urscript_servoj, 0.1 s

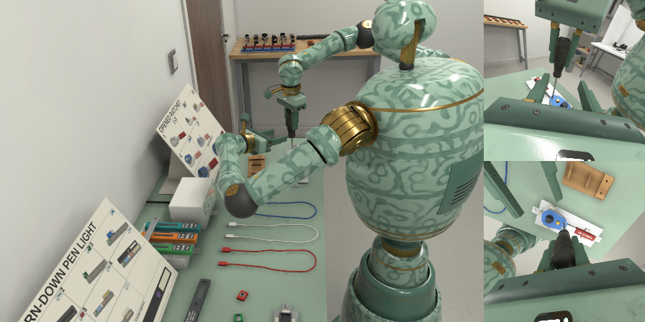R joints 116 -2 -109 81 -92 88 -32, 444 66 189, -1 0 -100, 99 -13 -1, 29. L joints 37 56 -39 104 156 -68 119, 429 148 182, -1 -98 -17, -100 0 1, 56. Torso joints 348. Base. Camera -564 984 875, 71 -48 -52, -60 -80 -8
servoj([2.0281, -0.0405, -1.9087, 1.4206, -1.6083, 1.5427, -0.5548]) # right
rq_move(188) # right
servoj([0.6396, 0.9789, -0.6874, 1.8226, 2.7215, -1.1927, 2.0838]) # left
rq_move(126) # left
set_torso([0.348])
set_base([0.000, 0.000, 0.0000])

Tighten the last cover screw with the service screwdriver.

servoj([2.0199, -0.0358, -1.9054, 1.4249, -1.6189, 1.5412, -0.0187]) # right
rq_move(254) # right
servoj([0.6409, 0.9784, -0.6877, 1.8215, 2.7218, -1.1935, 2.0847]) # left
set_base([0.000, 0.000, -0.0003])
